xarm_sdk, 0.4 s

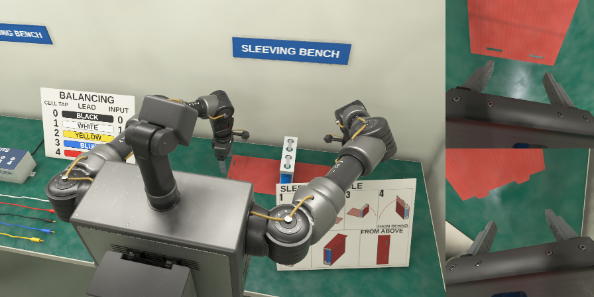R 634 -438 75, 5 -6 -100, 100 -6 5, 87. L 595 21 60, -7 -6 -100, -100 1 7, 88. Base. Camera -385 -274 1185, 67 21 -71, 24 -97 -6
right.set_servo_cartesian([634.0, -438.4, 75.2, 177.2, 3.5, 86.2])
right.set_gripper_position(671)
left.set_servo_cartesian([595.4, 21.0, 60.3, 176.2, -3.6, -90.2])
left.set_gripper_position(680)
base.move(0.0, 0.0, 0.0)

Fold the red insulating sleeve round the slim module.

right.set_servo_cartesian([617.6, -415.8, 30.3, 180.1, 2.0, 94.8])
left.set_servo_cartesian([602.7, 39.3, 27.5, 179.8, 1.6, -91.2])
